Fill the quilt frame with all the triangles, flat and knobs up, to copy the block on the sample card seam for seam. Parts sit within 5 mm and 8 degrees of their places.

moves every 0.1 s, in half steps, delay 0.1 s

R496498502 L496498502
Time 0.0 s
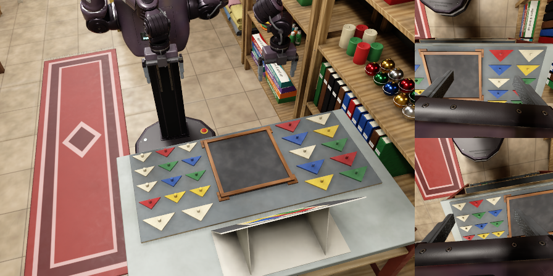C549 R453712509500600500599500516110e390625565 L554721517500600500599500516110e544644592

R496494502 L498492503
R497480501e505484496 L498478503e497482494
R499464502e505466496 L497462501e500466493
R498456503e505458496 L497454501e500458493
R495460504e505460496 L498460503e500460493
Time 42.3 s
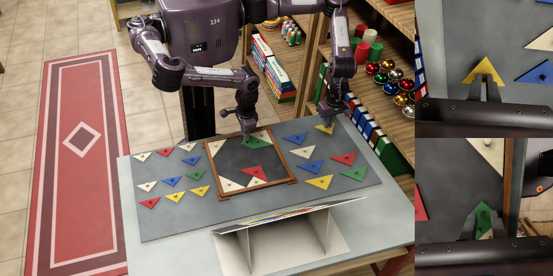C549 R524778495500600500470500595024e461679476 L609780508500600500404500473008e613680576

R392490486500456500500e413468477 L390486476500478500500
R379492486500450500500e400468482 L375488475500476500500
R374494486502448501500e395468491 L373490475500474500500
R374494486502448501500 L371490474500472500500
R374496486500446500500 L370494475500472500500
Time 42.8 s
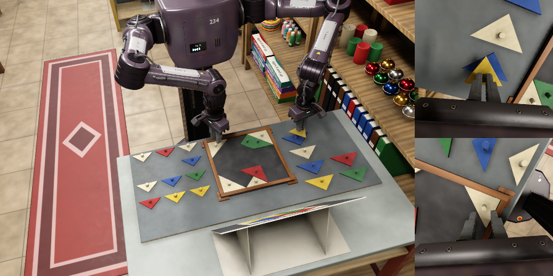C549 R493776491500600500432500573024e436671471 L578777501500600500412500452006e611678562

R374500486500446500500 L370496475500474500500
R372500485499446502500e361514533 L370496475500474500500
R372502485499446502500e349538551 L371498474499472502500
R372506485502446501500e352548572 L370500473499472502500
R372506485502446501500e361540593 L370502475500474500500e416496404
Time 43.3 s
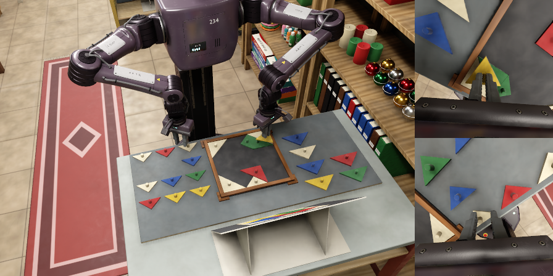C549 R458777487500600500405501530024e397672479 L543776494500600500427500431006e600680536

R375508488499448502500e375540610 L374502476500474500500e405496411
R382510488499450502500 L381504477500474500500e408510426
R394510490499454502500 L392508480500476503500e411510442
R421510492500464500500 L417510484499482502500e424498458
R444510495500474503500 L446508489499488502500e446496474
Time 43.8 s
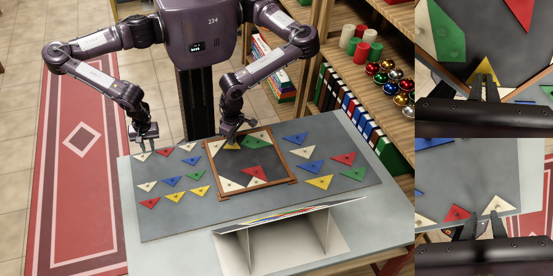C549 R427779483501600500401501485024e366682509 L510778487500600501445501416006e575681514

R471504497499486502500 L475504495e473502488
L494500501
hold
hold
hold
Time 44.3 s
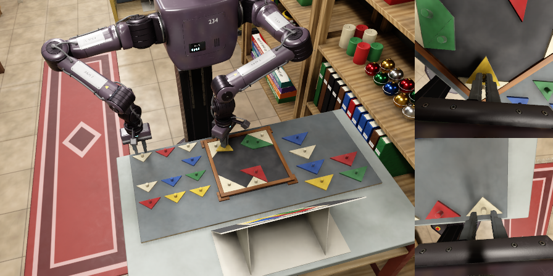C549 R421780482500600500403500476024e362685517 L505779486500600500448500414006e568681511

hold
hold
R503498503
hold
hold
L500500503
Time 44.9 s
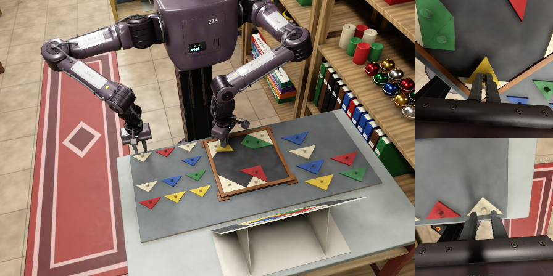C549 R421780482500600500403500476024e362685516 L504779486500600500448500415006e568681511

hold
R500502503 L502506501
R500512503 L502518501
R500518503502498501500 L502524501498498499500
R500518503 L500520503
R502514501 L499512504500500500500
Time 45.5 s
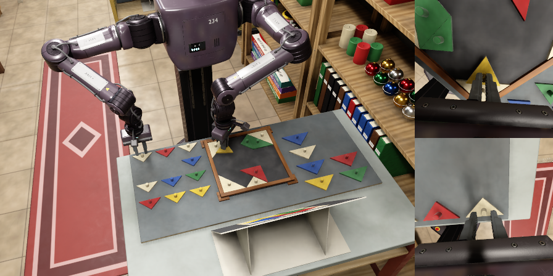C549 R421783482500600500403500476024e362685515 L504782485500600500449500414006e567683510

R500510503 L501506506
R500506503 L501502506
R500504503 L499502504
R502502501500500500483 L500502503500500500518
hold
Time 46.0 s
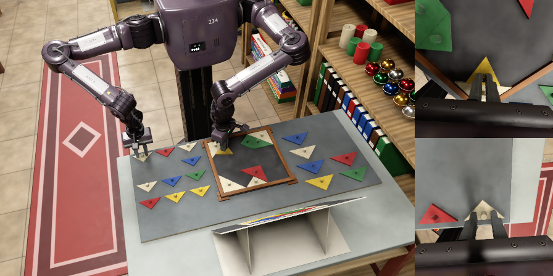C549 R421786482500600500403500475024e363685513 L504785486500600500449500414006e566684510

hold
hold
hold
hold
R500486503 L500488503
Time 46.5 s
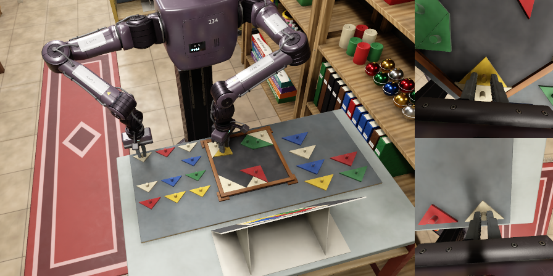C549 R421786482500600501403500475010e363684513 L504785486500600500449500414024e566684510

R500466503498500499497 L500468503
R516460500498492499500 L516460503500504500500
R541468495499478502500e520494457 L543470502500512500500e513488506
R571478489500460503500 L573482496500520500500e555474527
R598486482502446501500 L600488495499526502500e572470541
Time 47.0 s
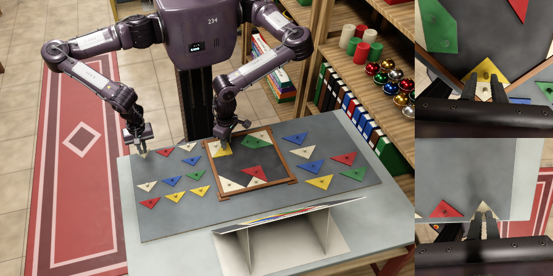C549 R425779481500600499405500468008e364684512 L508778486501600500445501416024e570680512

R613486477500436500500 L618490496499532502500e573472550
R620488480500430500500 L625492497500536500500
R623490480500428500500 L626494498500536500500
R623492477500428500500e623484417 L626498498500536500500
R623496477501428498500e624486434 L628502496501536498500
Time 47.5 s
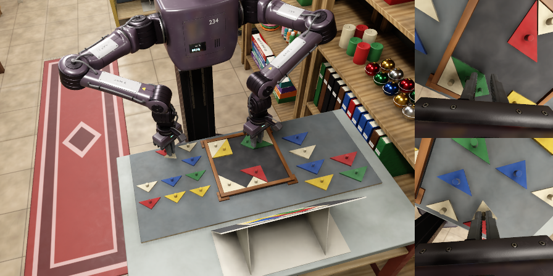C549 R456776475499600500441500419007e388680483 L539776484500600500423500437024e590673526

R624500475500428497500e625492450 L628506496501536498500
R619504479498432499500 L622508497500536500500
R610506480498436499500 L615508496500534500500e529512540
R594508484500446500500 L596510497498528499500e520518527
R567510488500460500500 L571514499498520499500
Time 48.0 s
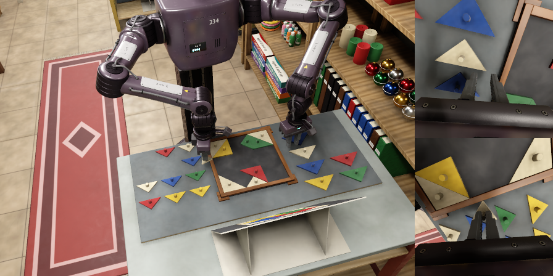C549 R489777468499600500503500400006e422678470 L574778483500600500406500466024e602672541

R539508493500474497500 L540510499498512499500
R513504497 L513502500
hold
hold
hold
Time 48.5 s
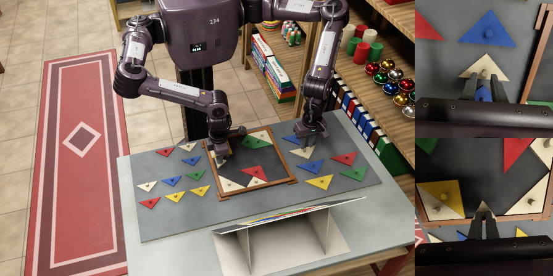C549 R499779466500600500524500403006e432678470 L584780482500600500403500476024e604673544

hold
R496510502 L499508502
R494522501 L496516502502500501500
R494522501 L496518502
R497516500 L497514500
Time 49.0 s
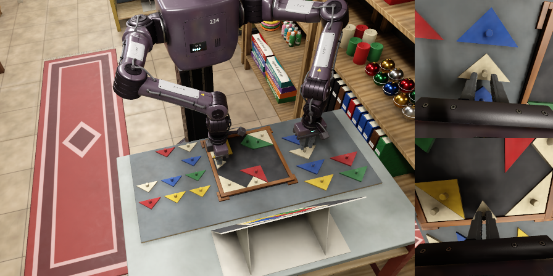C549 R499782466500600500524500403006e432680470 L584783482500600500403500475024e603675543

R496510502 L499512502e498520493
R495504503 L499510502e501522498
L499506502
R497500500499500502518 L497502500498500499483
L497498500
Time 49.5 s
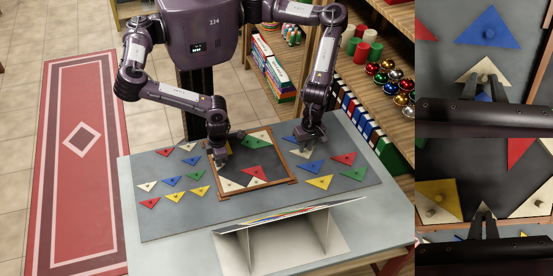C549 R498785466500600500524500403006e432682470 L584786482500600500403500475024e604678543

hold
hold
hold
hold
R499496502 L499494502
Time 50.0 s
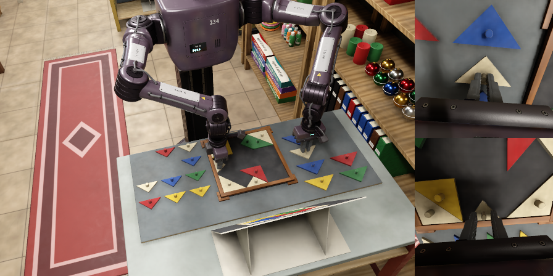C549 R498785466499600500524500403024e433681470 L584786482500600500403500475010e604678543

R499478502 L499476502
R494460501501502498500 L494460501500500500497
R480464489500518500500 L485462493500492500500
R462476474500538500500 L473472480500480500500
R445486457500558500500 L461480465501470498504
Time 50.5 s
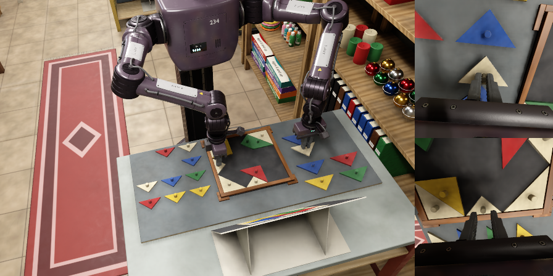C549 R497779465499600500518500402024e430679470 L583780481500600499404500473009e604676544

R432490444500574500500 L450484456501464498500
R425494440498582499500e441502508 L444488451500460500500
R422496441498586499500 L441490452500458500500
R422500438500588500500 L443494453500456500500
R422506438500586500500 L443500453500456500504
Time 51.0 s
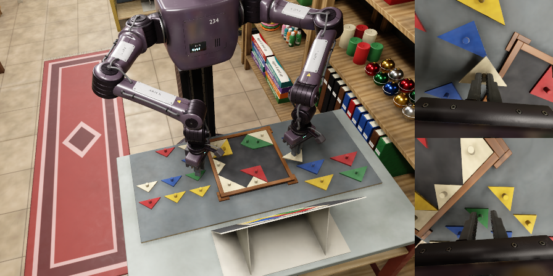C549 R479776450500600500451500413024e414679472 L570776469500600500419500442008e596677532

R428510443500582500500 L447504454498460499500
R434512448499574502500 L452508458497464500500
R448512459499558502500 L464510468499472502500
R465512474500540500500 L477512481500480500500
R483506489500520500500 L488506493
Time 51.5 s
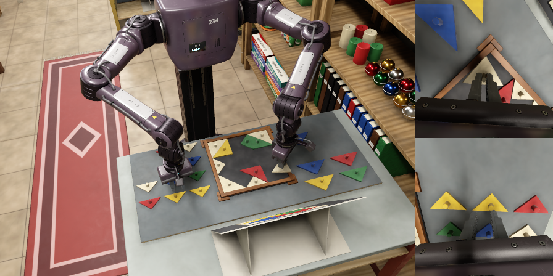C549 R460779435500600500405500467024e404683475 L557778457500600500444500417007e584682520

L497500500
hold
R503498503 L503498503500498500500
hold
hold
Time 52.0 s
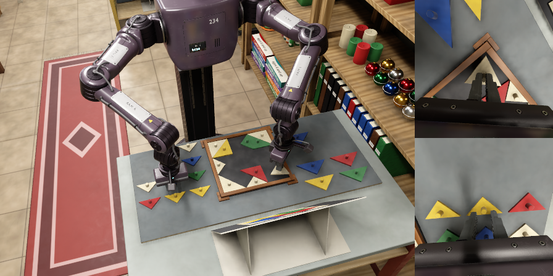C549 R458780433500600500403500476024e403684475 L555779455500600500448500414006e582683519

hold
hold
L501498506
R501498506
hold
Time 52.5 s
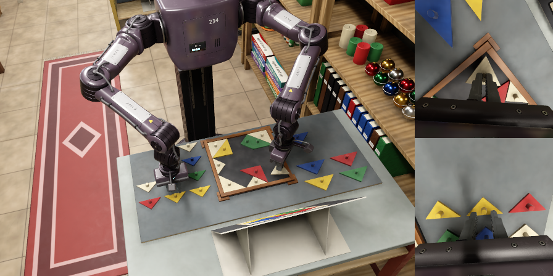C549 R458780433500600500403500476024e403684475 L555779456500600500449501414006e582683519

R500498503
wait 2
R500506503 L500510503
R499516502497500500500 L499522504499500502500
R499518502 L499524504
R500516503 L500518503
